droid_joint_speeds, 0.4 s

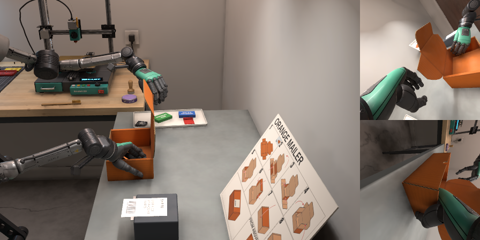R joints 33 24 -34 82 53 -49 -91, 607 -109 883, 73 -8 -68, -4 99 -16, 3, tips 15 40 123, 21 59 124, 4 58 124, -12 57 120, -27 59 109. L joints 51 32 -28 61 89 -59 -59, 652 212 998, 27 -30 -92, -54 74 -40, 24, tips 15 -27 124, 21 -66 125, 4 -67 125, -12 -67 121, -28 -69 109. Torso joints 330. Base. Camera 691 -1222 1571, 4 91 -41, 100 -4 -1

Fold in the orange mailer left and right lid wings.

[0.00, 0.00, 0.00, 0.00, 0.00, 0.00, 0.00, 1.00, 0.000, 0.000, 0.000, 0.000, 0.000, 0.000, 0.000, 0.000, 0.000, 0.000, 0.000, 0.000, 0.000, 0.000, 0.000, 0.02, -0.03, 0.00, -0.06, 0.00, 0.00, -0.04, 0.75, 0.000, 0.000, 0.000, 0.000, 0.000, 0.000, 0.000, 0.000, 0.000, 0.000, 0.000, 0.000, 0.000, 0.000, 0.000, 0.000, 0.000, 0.000, 0.000]
